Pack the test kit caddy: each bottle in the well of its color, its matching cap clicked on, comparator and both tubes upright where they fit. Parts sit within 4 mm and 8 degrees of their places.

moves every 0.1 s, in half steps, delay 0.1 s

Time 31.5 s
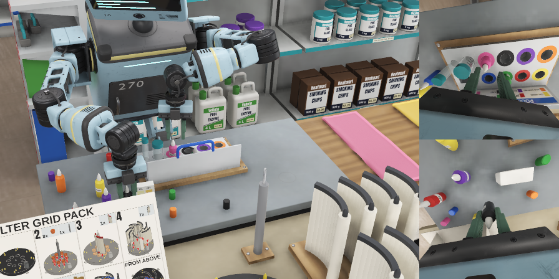C533 R445760571500600500594500535026e383713616 L478759650500599490600500503044e549689681

R523440575 L583478525503492500500e564492565
R527458586 L592486529503492500500e570504574
R531472594 L594488530503490500500e566508579
R534482598 L594488530503490500500e558506583
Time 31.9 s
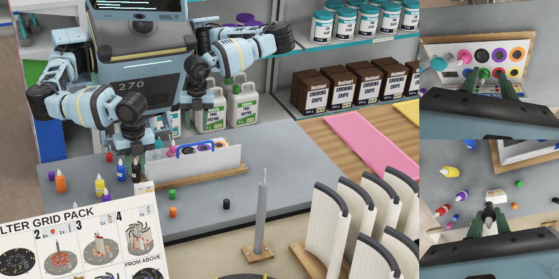C533 R451750586500600500594500535026e381710616 L495755655500600491600500509044e561688692

R536486597500500500500 L594488530504490501500
R540490599 L594488530504490501500
R544494597e525478503 L595488528504490498500
R545500596e535464506 L595488528504490498500
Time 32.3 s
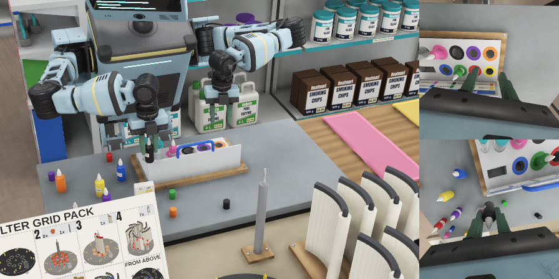C533 R459748607500600500594500535026e383709616 L515752661500600494599501516044e573691711

R548502595 L592488529503490500500
R550506592 L592488529503490500500
R551514590 L594488530504490501500
R554516590 L594488530504490501500e511520574
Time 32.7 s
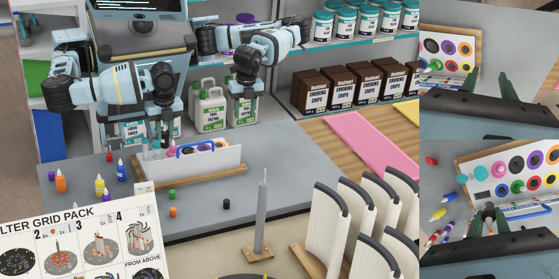C533 R470748628500600500594500535026e392704617 L536750667501600496597500523044e580697730

R555520588 L594488530503490500500
R552534579 L594488530503490500500
R546548567 L591488528503492500500
R534560552 L583492525503492500500
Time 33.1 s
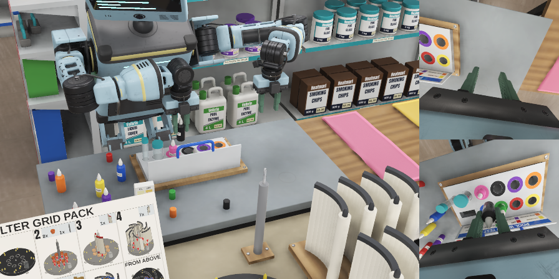C533 R482756648500600500594500535026e410707621 L559746674500600498595501531044e582704748

R525566537 L573496522503492500500
R515548520 L546500515
R506526509 L521502508501498498500
R500510503 L508500503
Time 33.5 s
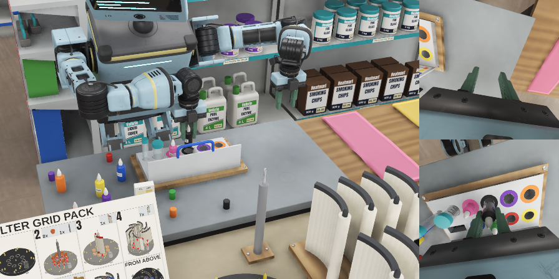C533 R486766653500600500594500535026e415712623 L569746677499600499594501534044e582706752

R500504500 L503500500
hold
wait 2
R500502500
R498506499
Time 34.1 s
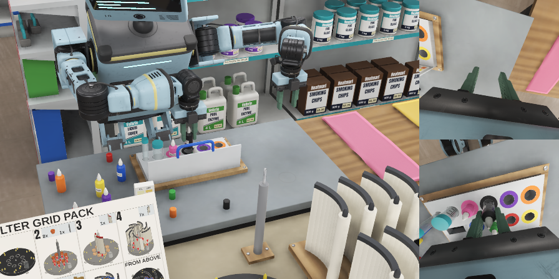C533 R486767653500600500594500535026e415713623 L570746678500600500594500535044e582706752

R498516499
R501526498
R503534500
R500536500
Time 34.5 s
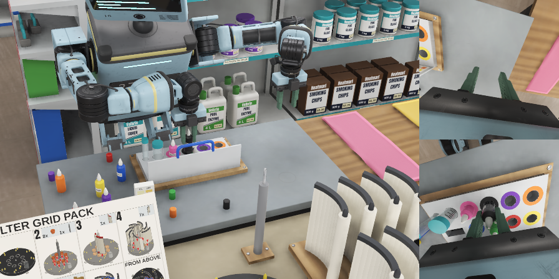C533 R486771653500600500594500535026e415716623 L570746678500600500594500535044e582706752

R500530500
R500520500
R500510500
R500502500500500500511
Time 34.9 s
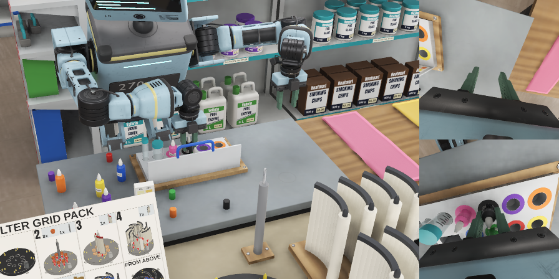C533 R486777653500600500594500535026e415719623 L570746678500600500594500535044e582706752

R500500500
hold
hold
hold
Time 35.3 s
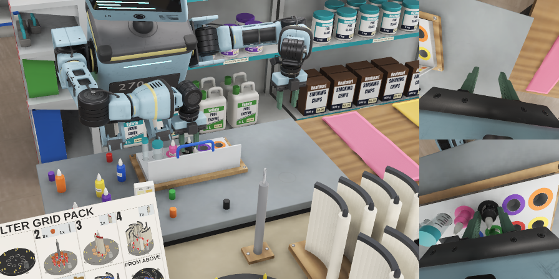C533 R486777653500600500594500535037e415719623 L570746678500600500594500535044e582706752

hold
R500488500
R500472500
R500442500
R498414496
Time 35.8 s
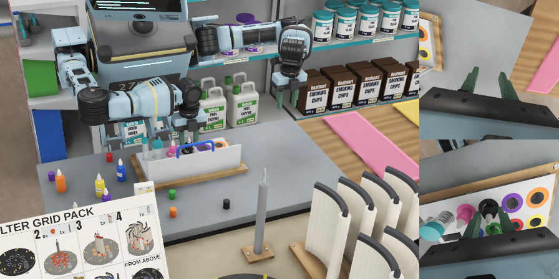C533 R486771653500600500594500535037e415715623 L570746677500600500594500535044e582706752

R492406484
R483414468499500502539e479448495
R472430443500502500500e459456488
R464442423500504500500
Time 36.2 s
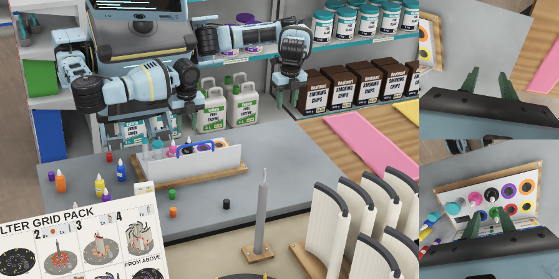C533 R483752646500600500594500534054e410704621 L570746678500600500594500535044e582706753

R459450412502504501500
R459454409
R456468407500504500500
R455484404
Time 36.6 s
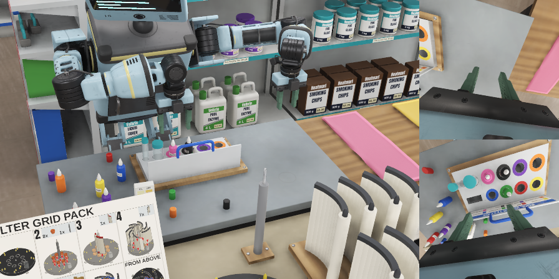C533 R473743626500600501595500532076e398701619 L570746678500600500594500535044e582706752

R455496401499504502500
R456506403
R457524405500504500500
R458540411
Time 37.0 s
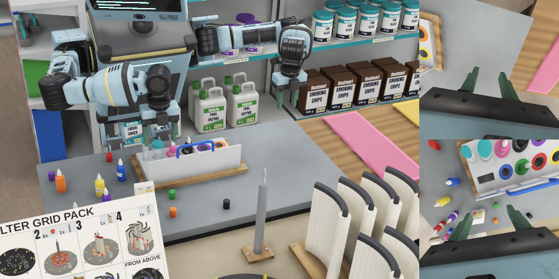C533 R465743608500600500595500530076e391702617 L570746678500600500594500535044e582706753

R462552416500504500500
R465558421
R474562440
R482560463498502499500
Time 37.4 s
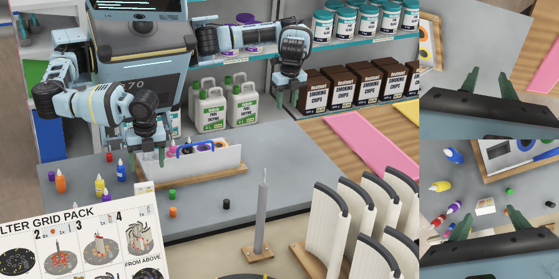C533 R456756589500600501596500528076e384710616 L570746677500600500594500535044e582706752

R493544483
R499526494
hold
hold
